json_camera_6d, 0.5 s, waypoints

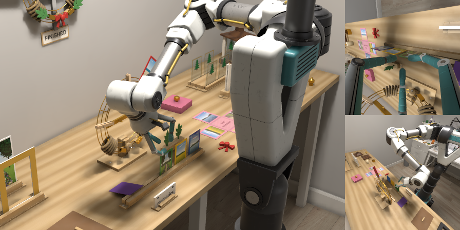R -26 87 1598, 35 47 81, -82 57 2, 30, tips 0 -22 199, 18 11 200, -18 11 199. Base. Camera 938, 2 -89 -46
{"arm": {"position": [-0.026, 0.087, 1.598], "rotation": [0.451, 0.676, -0.583, -0.822, 0.569, 0.024], "gripper": 0.030, "thumb": [0.000, -0.022, 0.199], "index": [0.018, 0.011, 0.200], "middle": [-0.018, 0.011, 0.199]}, "base": [0.000, 0.000, 0.000]}

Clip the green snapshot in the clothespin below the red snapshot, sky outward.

{"arm": {"position": [-0.018, 0.134, 1.631], "rotation": [0.455, 0.680, -0.574, -0.817, 0.576, 0.034], "gripper": 0.030, "thumb": [0.000, -0.021, 0.199], "index": [0.018, 0.010, 0.200], "middle": [-0.019, 0.011, 0.199]}, "base": [0.000, 0.000, 0.000]}
